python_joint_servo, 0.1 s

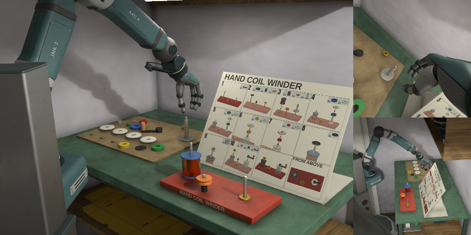R joints 38 18 110 15 0, 506 -330 144, -1 0 -100, 79 -61 0, 32, tips 15 23 124, 24 70 125, 6 70 125. Torso joints 608. Base. Camera -767 -462 495, 95 13 -29, 13 -99 -4
arm.servo_j([0.663, 0.313, 1.924, 0.263, -0.006])
arm.gripper.move(0.032)
arm.move_thumb(0.015, 0.023, 0.124)
arm.move_index(0.024, 0.070, 0.125)
arm.move_middle(0.006, 0.070, 0.125)
torso.move(0.608)
base.move(0.000, 0.000, 0.000)

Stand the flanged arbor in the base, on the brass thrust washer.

arm.servo_j([0.600, 0.413, 1.817, 0.271, -0.004])
arm.gripper.move(0.033)
arm.move_thumb(0.015, 0.022, 0.124)
